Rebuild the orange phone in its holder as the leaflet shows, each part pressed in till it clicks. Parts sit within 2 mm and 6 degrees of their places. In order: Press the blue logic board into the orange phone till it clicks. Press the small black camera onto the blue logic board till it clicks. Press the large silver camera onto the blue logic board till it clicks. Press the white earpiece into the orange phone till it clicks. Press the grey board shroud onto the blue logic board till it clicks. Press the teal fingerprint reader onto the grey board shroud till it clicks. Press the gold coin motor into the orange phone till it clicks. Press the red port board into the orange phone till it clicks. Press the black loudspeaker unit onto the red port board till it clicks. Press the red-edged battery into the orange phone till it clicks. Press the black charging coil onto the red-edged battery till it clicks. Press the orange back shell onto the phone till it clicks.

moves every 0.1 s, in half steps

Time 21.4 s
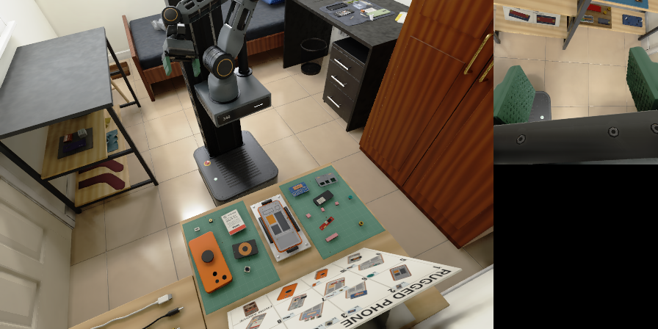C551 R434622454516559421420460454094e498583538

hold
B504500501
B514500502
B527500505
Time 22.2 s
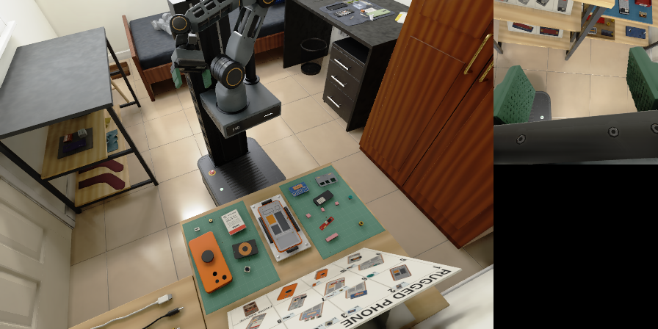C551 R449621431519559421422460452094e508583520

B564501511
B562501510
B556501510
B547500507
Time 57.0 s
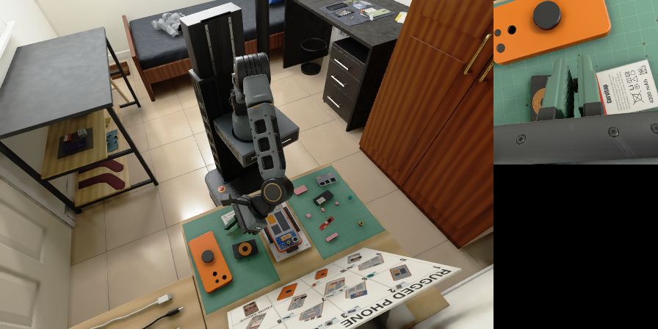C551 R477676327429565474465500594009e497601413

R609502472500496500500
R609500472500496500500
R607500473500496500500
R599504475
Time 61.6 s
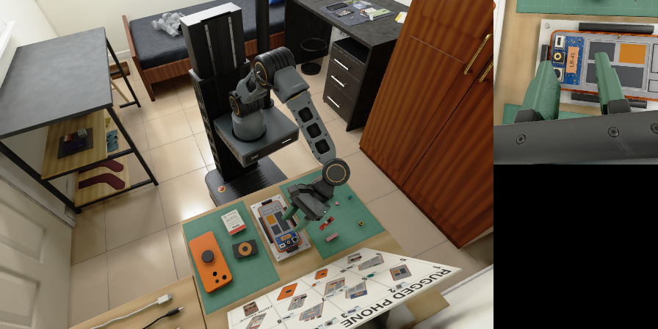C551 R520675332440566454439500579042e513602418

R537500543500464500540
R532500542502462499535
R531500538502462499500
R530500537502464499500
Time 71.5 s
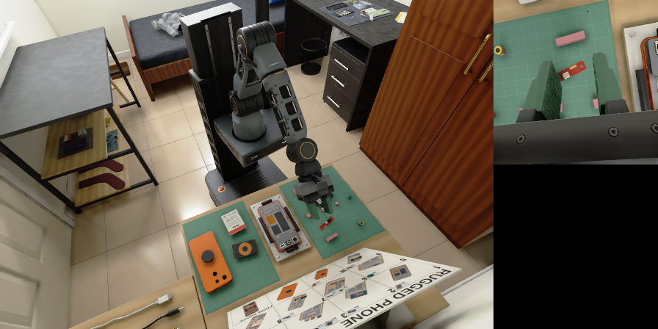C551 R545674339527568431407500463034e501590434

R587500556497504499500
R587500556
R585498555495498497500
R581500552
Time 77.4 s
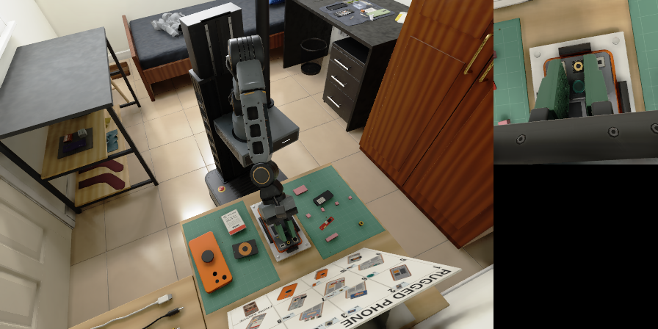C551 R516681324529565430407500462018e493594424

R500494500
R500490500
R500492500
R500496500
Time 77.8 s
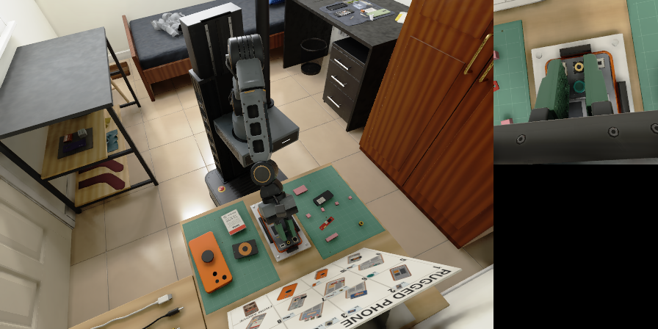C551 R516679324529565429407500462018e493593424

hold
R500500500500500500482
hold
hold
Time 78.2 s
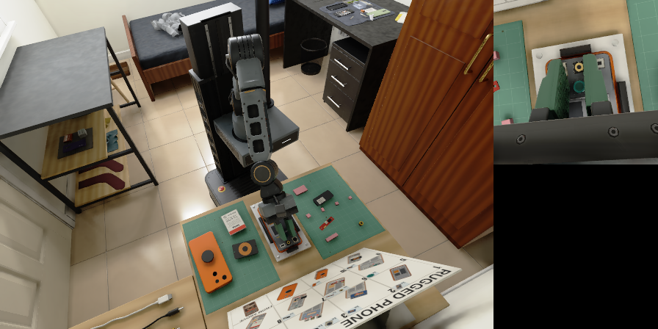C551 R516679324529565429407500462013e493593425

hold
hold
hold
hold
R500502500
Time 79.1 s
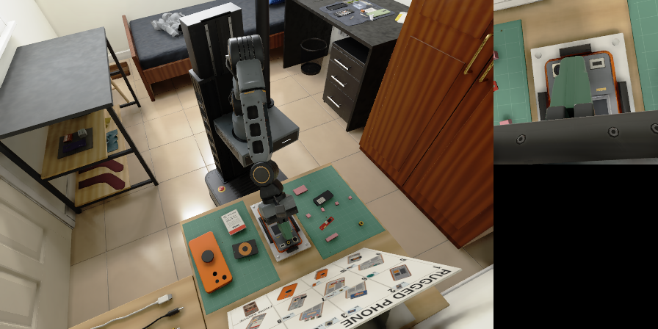C551 R516680324529564429407500462000e493594424

R499514498
hold
R501512502
R499508503
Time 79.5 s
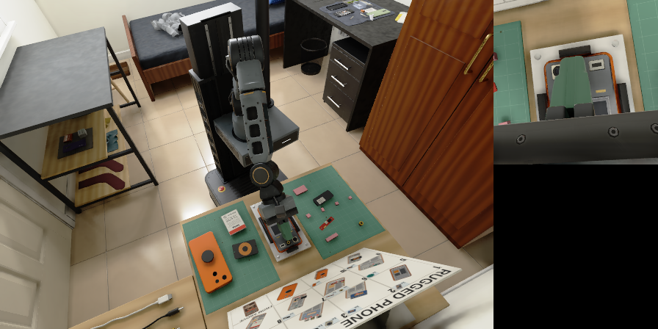C551 R516680323529564429407500462000e493594424

R499504503
R499502503
hold
hold
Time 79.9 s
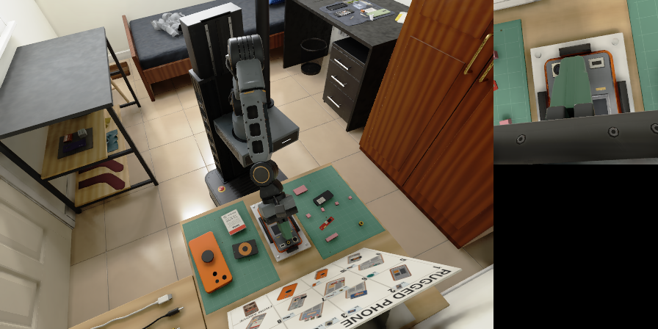C551 R516680324529565429407500462000e493594424

hold
R500500500
R499496498500500500520
R499494498
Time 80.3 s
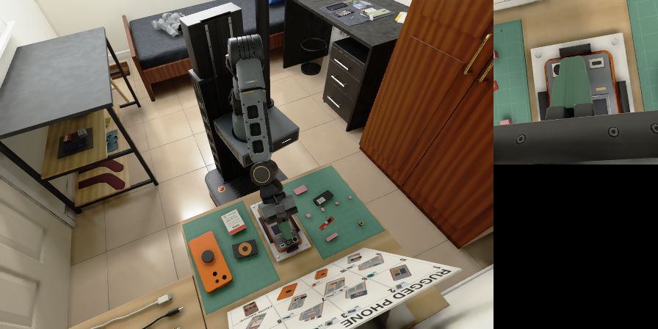C551 R516679324529565429407500462000e493594424

hold
hold
hold
hold
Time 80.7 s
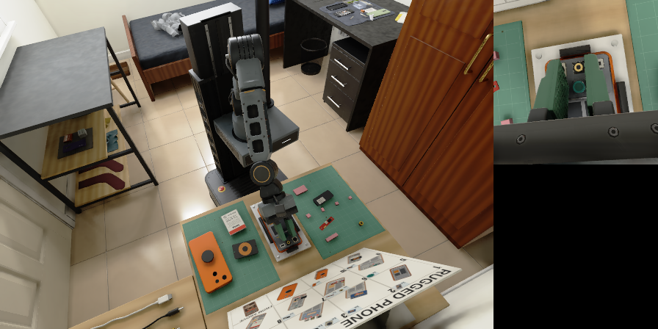C551 R516679324529565429407500462020e493593425

hold
R500504500
R500506500
R500506500
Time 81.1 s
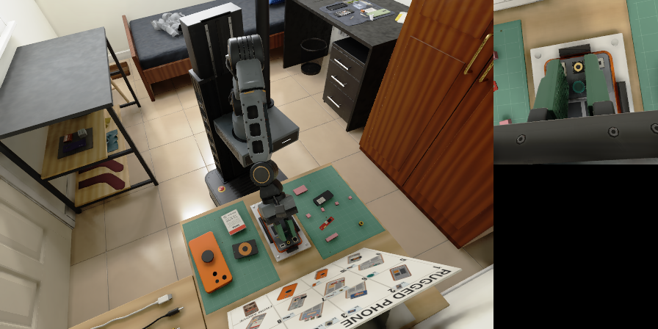C551 R516680324529565429407500462020e493594424

R500504500
hold
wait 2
R500500500500500500480
hold
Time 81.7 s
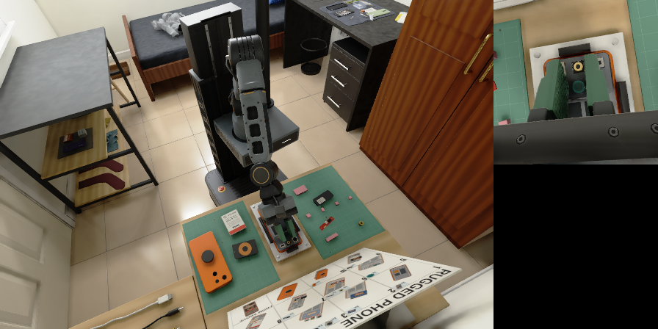C551 R516680324529565429407500462020e493594424

hold
hold
hold
hold
R500496500
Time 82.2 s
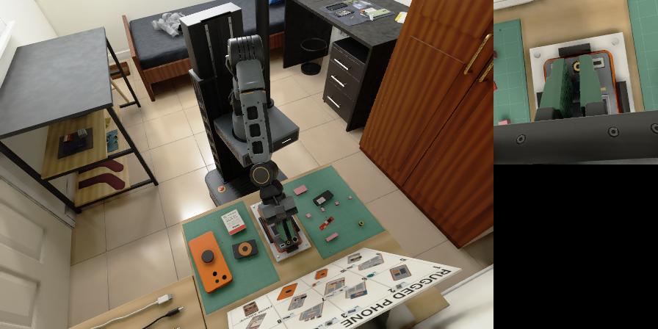C551 R516680324529565429407500462011e493594424

R500488500
R500486500
hold
hold
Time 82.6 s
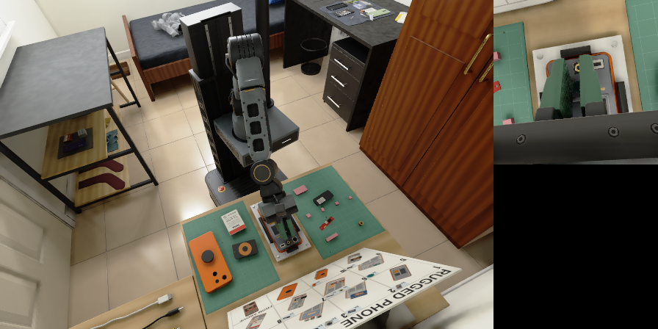C551 R516678324529565429407500462011e493593425

hold
R502502499
R502504499
R500506500
R500508500
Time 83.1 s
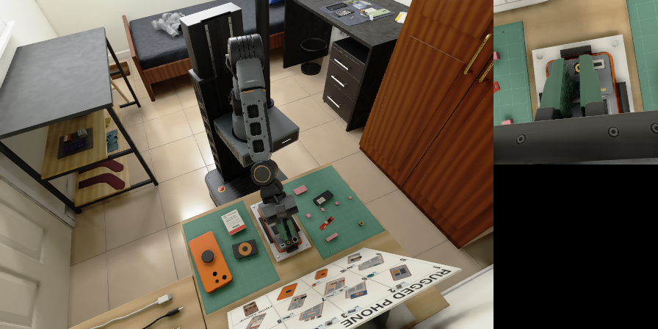C551 R516679324529565429407500462011e493593424

R500508500
R500506500
hold
R500502500501500502510
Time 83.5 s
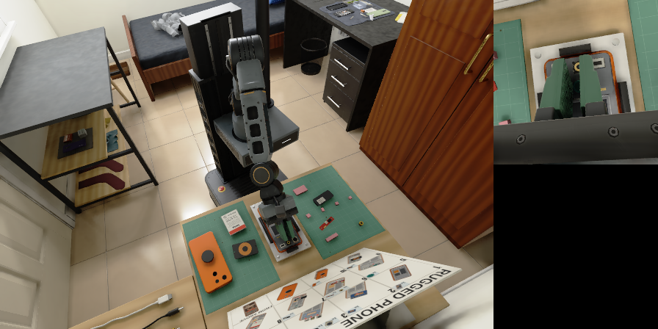C551 R516680324529565429407500462011e493594424

R500502500500500500507
hold
hold
R500500500
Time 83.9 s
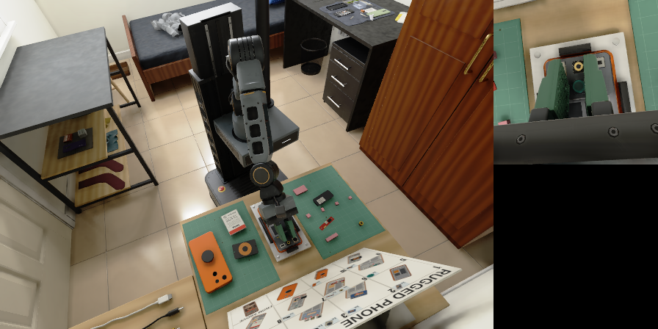C551 R516680324529565429407500462018e493594424

hold
R500498500
R500494500
R500490500
R498492501
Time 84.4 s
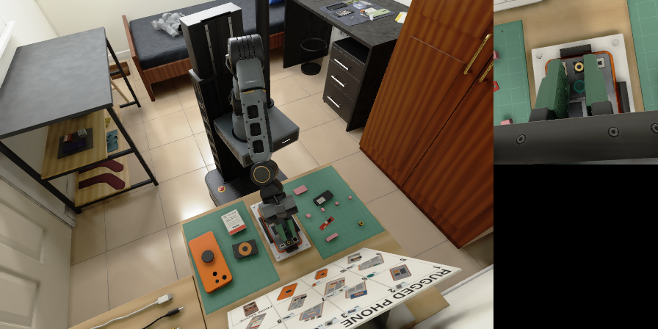C551 R516679324529565429407500462018e493593424

R500496500
hold
R500500500500500500482
hold
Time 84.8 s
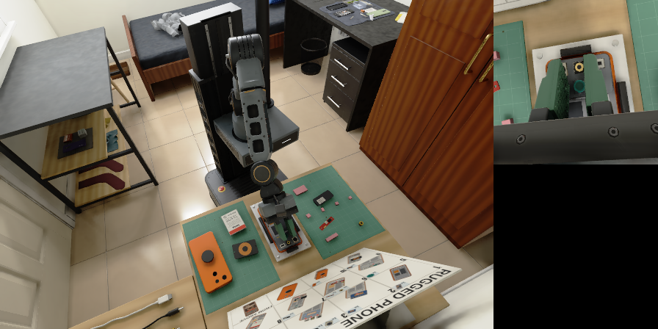C551 R516679324529565429407500462018e493593425

hold
hold
hold
hold
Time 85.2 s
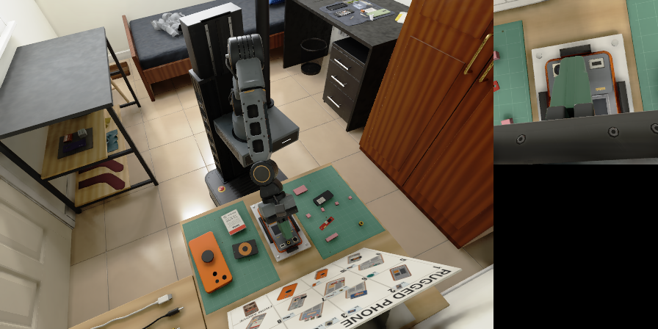C551 R516679324529565429407500462000e493593425

hold
R500502500
R500506500
R500510500
R502512499
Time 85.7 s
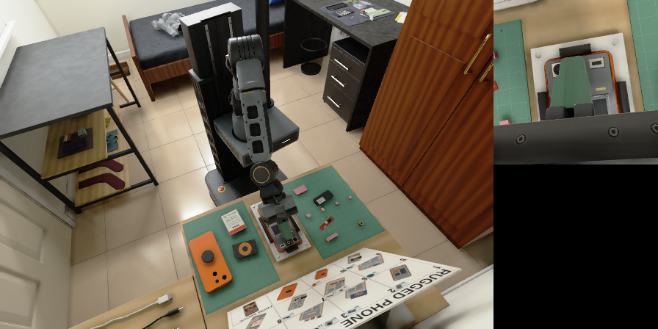C551 R516680324529564429407500462000e493594424

R502514499
R502516499
R499514498503500501500
hold
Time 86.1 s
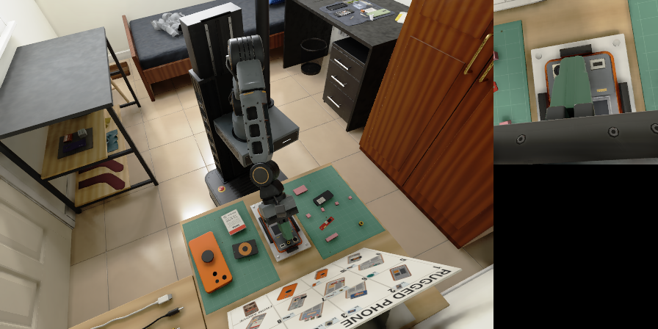C551 R517680324529564429407500462000e493594424

R498508501
R499502503
R499502503
hold
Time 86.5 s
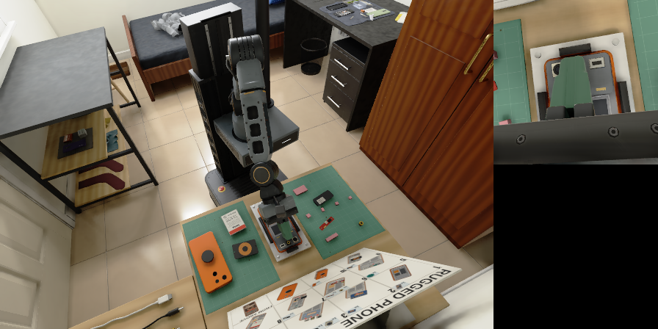C551 R516680324529565429407500462000e493594424

hold
R509484501
R524468503500498500534
R557468507498496501500
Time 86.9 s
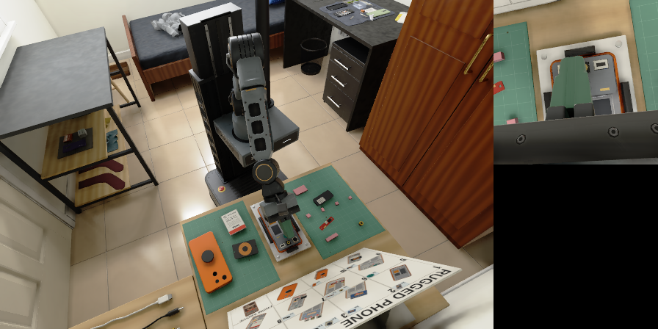C551 R518677324529565429408500462000e493593426

R586484515
R603494516501498502500
R606496517
R605498515503500501500
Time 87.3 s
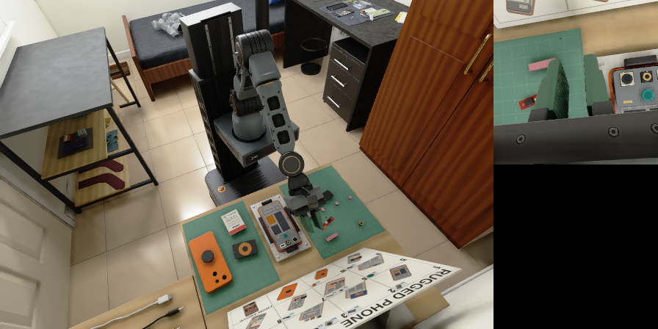C551 R538675327529565430408499460024e500593427

R604498517502502499500
R603498516502504499500
R603498516
R599500515
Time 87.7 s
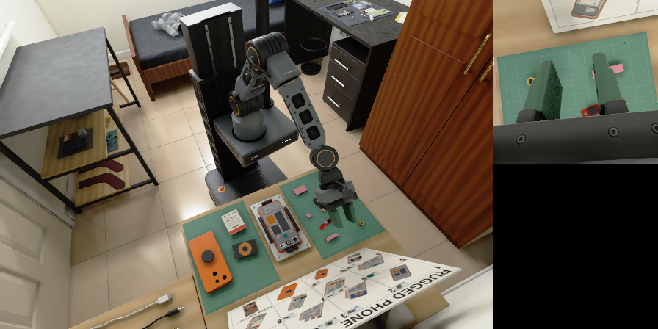C551 R560674330528566430407499462034e509596427

R591502515
R564512509
R537520505502498499500
R513516502
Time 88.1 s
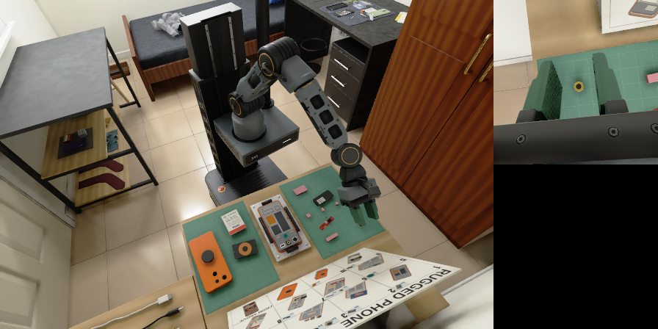C551 R574677333528567431407499462034e516599425

R504506501499498498500
hold
hold
R498514501500500500487
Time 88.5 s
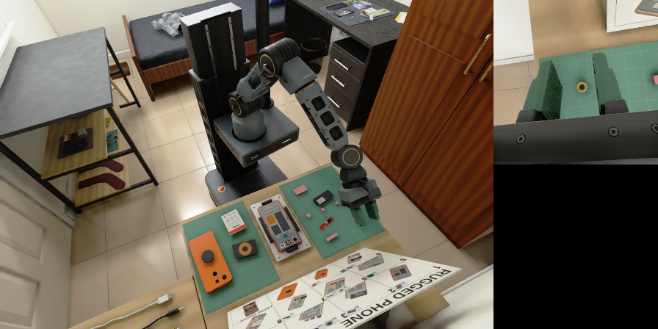C551 R575678333529566431408500461034e517600425

R499526503501502502500
R498530501
R500522500
R500514500
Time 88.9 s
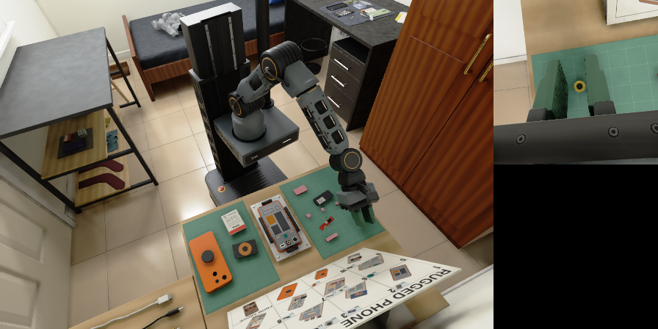C551 R575683333528567431407499462021e518601423

hold
hold
R498498501500500500479
hold
R500500500
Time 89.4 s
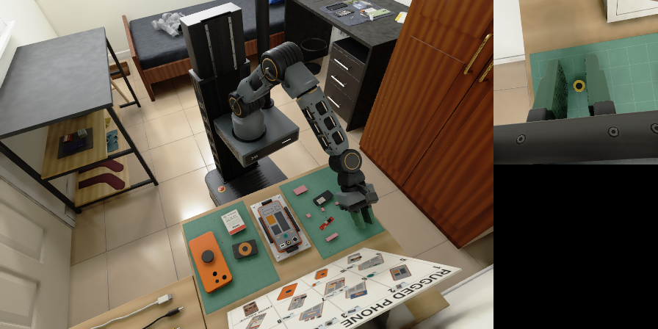C551 R575683333528567431407499462021e518602423

hold
hold
hold
hold
hold
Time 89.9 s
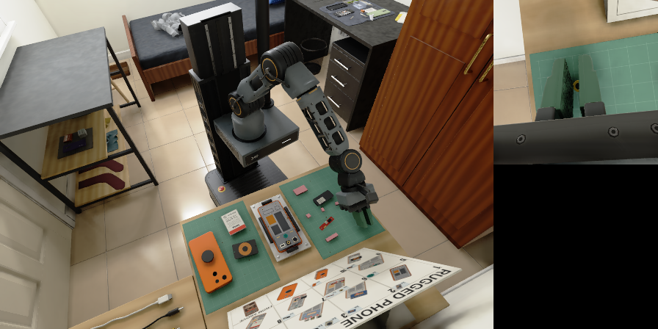C551 R575683333528567431407499462010e518602423

R494480502
R487462504
R457462509502498499500
R428478517504498501500
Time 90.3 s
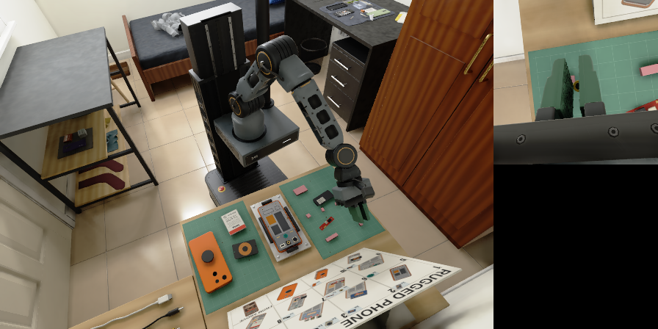C551 R569677334529567432408500461010e515598426

R406490521505498503500
R399498526505496503500
R397502526504494501500
R395502527502494499500
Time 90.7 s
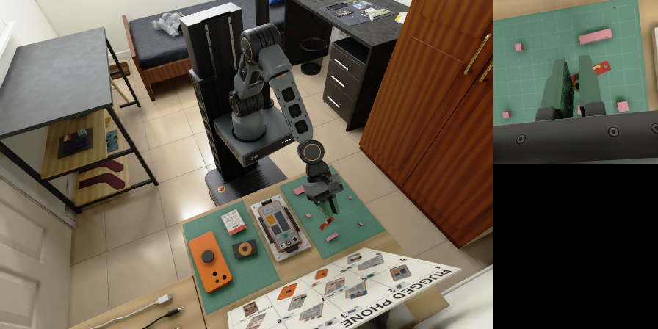C551 R548676340530569434409500458010e504591432

R397502526499496498500
R397502526
R397502526496504499500
R399502526494508500500
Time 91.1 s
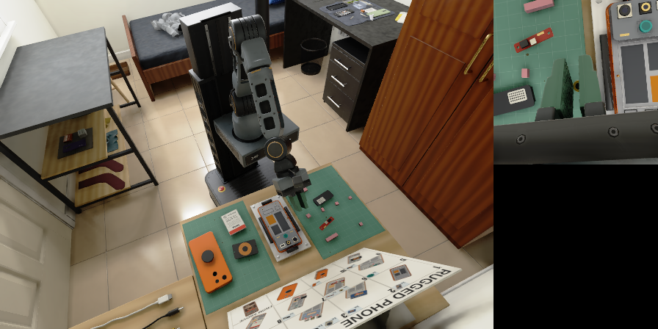C551 R526676345531567433409500459010e495587439

R409506523496508499500
R424512518497506499500
R453520511500504500500
R478522505
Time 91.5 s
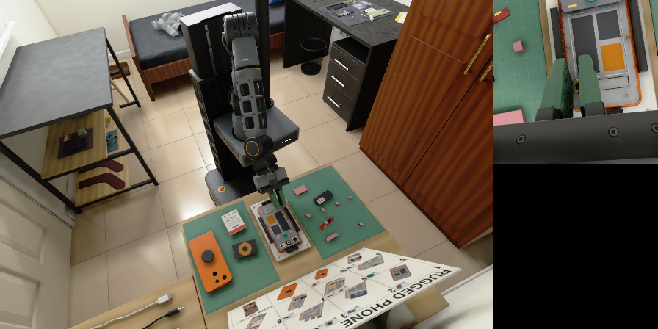C551 R512679349529566431408500462010e490586443

R494516500
hold
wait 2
R500502500
R500504500
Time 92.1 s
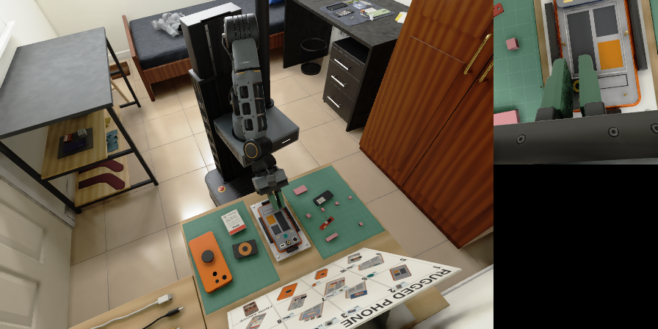C551 R512681348528566431407500462010e490586441

R500506500
R500506500
R500508500
R500508500498500501500
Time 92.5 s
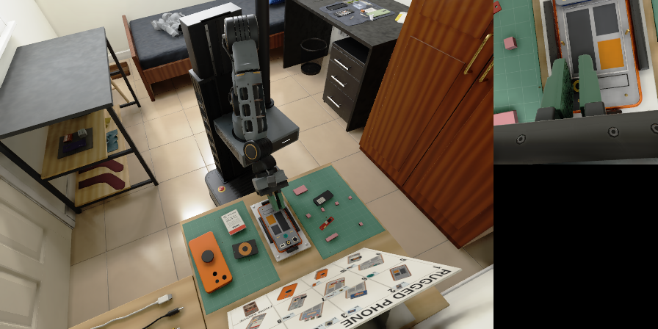C551 R512682348528566431407500462010e490586440

R500510500
R501512497
hold
R501510497
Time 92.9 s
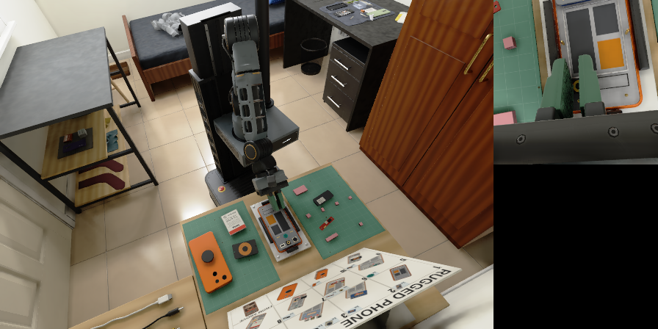C551 R512682348528565430407499462010e490587440

R500506500
R500500500
R500496500
R500492500
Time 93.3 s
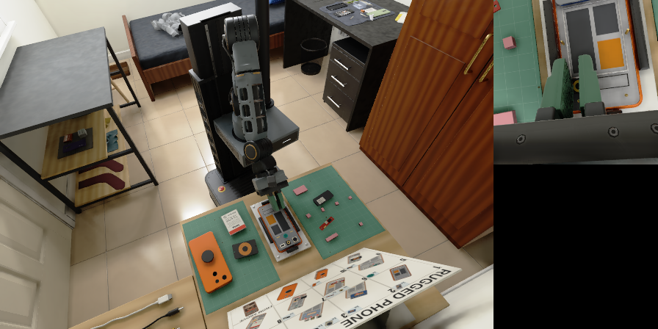C551 R512682348528566430407499462010e490587440

hold
hold
hold
R500502500
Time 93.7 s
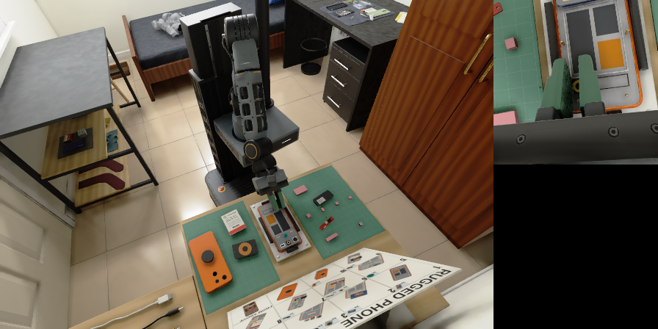C551 R512681348528566430407499462010e490586441

R500506500500500500510
R500506500500500500507
hold
hold
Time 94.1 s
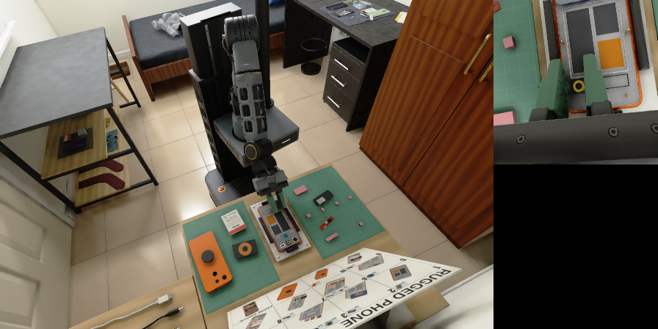C551 R512682348528566430407499462020e490587440

hold
hold
hold
hold
R502482499500498500500
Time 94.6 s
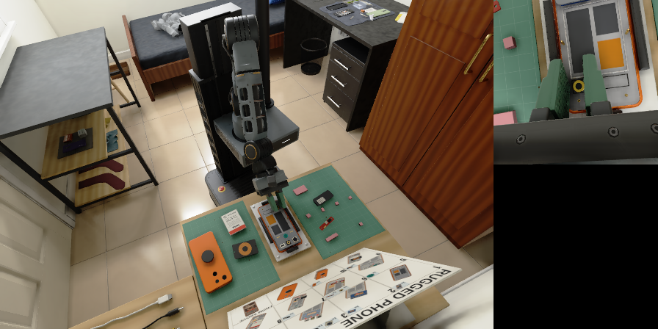C551 R512682349528566430408499462017e490586440

R510464497500498500518
R534462489500494500500
R562472483503488501500
R583486476503480501500
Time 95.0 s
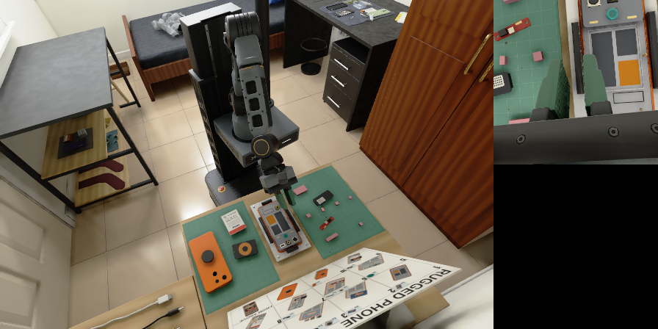C551 R521675346532567433410499456020e491586443

R590494474500478500500
R593498475502476499500
R593498475502476499500
R587500477502480499500
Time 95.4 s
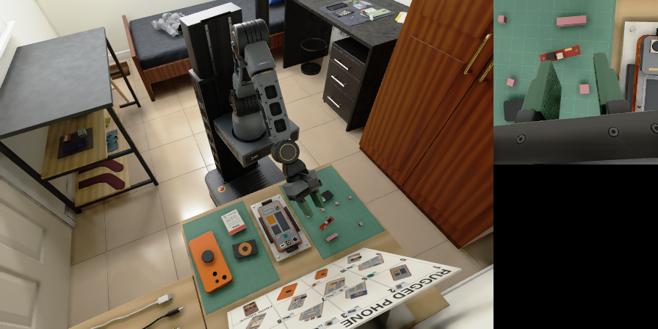C551 R540675340543567440419499442035e496589435

R577504478500484500500
R550512486500490500500
R525518492
R510514497
